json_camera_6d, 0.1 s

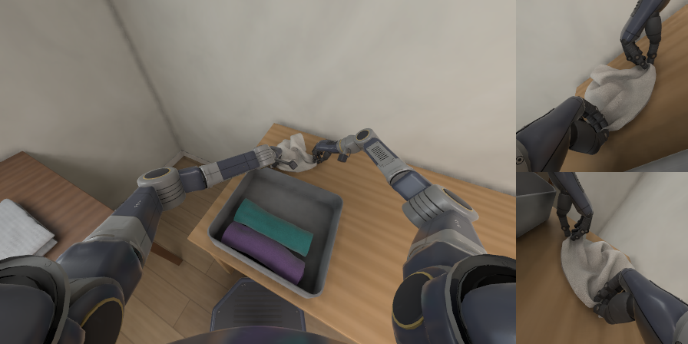R 278 -55 814, -9 56 83, -73 -60 32, 0, tips 15 38 125, 22 53 126, 4 51 125, -13 47 122, -28 49 110. L 80 -32 794, 6 51 86, -36 81 -46, 0, tips 16 -43 122, 21 -60 125, 5 -57 124, -12 -55 121, -28 -57 109. Base. Head 0 52. Camera 1427, 0 -62 -79
{"right": {"position": [0.278, -0.055, 0.814], "rotation": [-0.673, 0.579, -0.461, -0.735, -0.596, 0.324], "gripper": 0.000, "thumb": [0.015, 0.038, 0.125], "index": [0.022, 0.053, 0.126], "middle": [0.004, 0.051, 0.125], "ring": [-0.013, 0.047, 0.122], "little": [-0.028, 0.049, 0.110]}, "left": {"position": [0.080, -0.032, 0.794], "rotation": [0.932, 0.284, -0.228, -0.359, 0.813, -0.457], "gripper": 0.000, "thumb": [0.016, -0.043, 0.122], "index": [0.021, -0.060, 0.125], "middle": [0.005, -0.057, 0.124], "ring": [-0.012, -0.055, 0.121], "little": [-0.028, -0.057, 0.109]}, "base": [0.000, 0.000, 0.000], "head": [-0.002, 0.902]}

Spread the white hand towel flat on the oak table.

{"right": {"position": [0.278, -0.063, 0.804], "rotation": [-0.674, 0.579, -0.459, -0.734, -0.597, 0.325], "gripper": 0.000, "thumb": [0.018, 0.070, 0.111], "index": [0.019, 0.035, 0.118], "middle": [0.005, 0.043, 0.121], "ring": [-0.013, 0.047, 0.122], "little": [-0.028, 0.049, 0.110]}, "left": {"position": [0.080, -0.041, 0.785], "rotation": [0.931, 0.284, -0.227, -0.360, 0.813, -0.457], "gripper": 0.000, "thumb": [0.018, -0.063, 0.113], "index": [0.020, -0.046, 0.120], "middle": [0.005, -0.052, 0.122], "ring": [-0.012, -0.054, 0.121], "little": [-0.028, -0.056, 0.109]}, "base": [0.000, 0.000, 0.000], "head": [0.000, 0.902]}
